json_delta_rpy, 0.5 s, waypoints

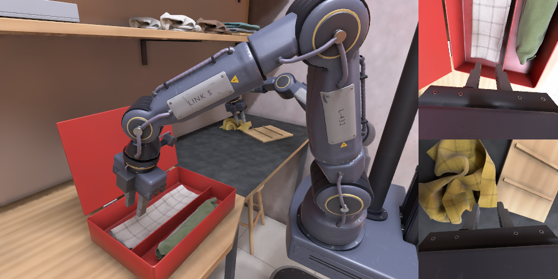R 616 -432 68, -22 -30 -93, -98 3 22, 34. L 431 460 127, 26 0 -97, -97 1 -26, 27. Base. Camera 56 736 471, 51 -77 -38, -83 -56 2

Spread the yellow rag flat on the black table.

{"right": {"position": {"x": 4.9, "y": -0.3, "z": -3.3}, "rotation": {"roll": -5.0, "pitch": -1.3, "yaw": -10.1}}, "left": {"position": {"x": 0.1, "y": -0.1, "z": 0.0}}, "base": {"forward": 0.0, "left": 0.1, "turn_left": 0.0}}
